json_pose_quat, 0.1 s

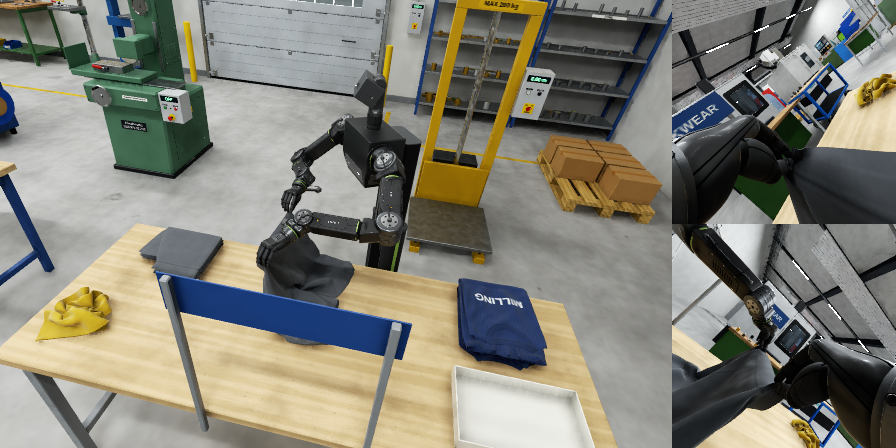R 445 115 271, 43 55 -71, 45 56 70, 0, tips 13 39 102, 17 49 106, 3 47 104, -11 43 102, -23 44 92. L 621 393 273, 46 19 -87, -81 -32 -50, 0, tips 13 -38 102, 17 -49 106, 3 -46 104, -11 -42 102, -23 -44 92. Base. Camera 784 1376 1155, -32 -74 -58, -93 35 7
{"right": {"position": [0.445, 0.115, 0.271], "rotation": [0.122, 0.305, 0.873, 0.359], "gripper": 0.000, "thumb": [0.013, 0.039, 0.102], "index": [0.017, 0.049, 0.106], "middle": [0.003, 0.047, 0.104], "ring": [-0.011, 0.043, 0.102], "little": [-0.023, 0.044, 0.092]}, "left": {"position": [0.621, 0.393, 0.273], "rotation": [0.215, -0.798, 0.543, -0.144], "gripper": 0.000, "thumb": [0.013, -0.038, 0.102], "index": [0.017, -0.049, 0.106], "middle": [0.003, -0.046, 0.104], "ring": [-0.011, -0.042, 0.102], "little": [-0.023, -0.044, 0.092]}, "base": [0.000, 0.000, 0.000]}

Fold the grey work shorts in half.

{"right": {"position": [0.444, 0.117, 0.271], "rotation": [0.122, 0.305, 0.874, 0.359], "thumb": [0.015, 0.053, 0.095], "index": [0.017, 0.035, 0.101], "middle": [0.003, 0.044, 0.102]}, "left": {"position": [0.620, 0.394, 0.273], "rotation": [0.216, -0.799, 0.543, -0.145], "thumb": [0.015, -0.054, 0.094], "index": [0.017, -0.035, 0.100], "middle": [0.003, -0.043, 0.103], "ring": [-0.011, -0.041, 0.102]}, "base": [0.038, -0.024, 0.001]}
